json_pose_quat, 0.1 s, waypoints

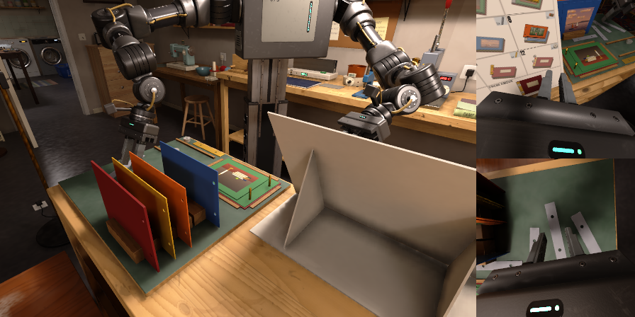R 495 -572 58, 34 -35 -87, -73 -69 -1, 37. L 665 -67 135, 20 -86 -48, -98 -14 -15, 15. Base. Camera 1156 -391 413, -86 17 -48, 19 98 0
{"right": {"position": [0.495, -0.572, 0.058], "rotation": [0.096, 0.889, -0.384, 0.232], "gripper": 0.037}, "left": {"position": [0.665, -0.067, 0.135], "rotation": [0.283, 0.625, -0.591, 0.424], "gripper": 0.015}, "base": [0.000, 0.000, 0.000]}

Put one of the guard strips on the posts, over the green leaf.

{"right": {"position": [0.495, -0.572, 0.038], "rotation": [0.094, 0.890, -0.383, 0.230]}, "base": [0.000, 0.000, 0.001]}
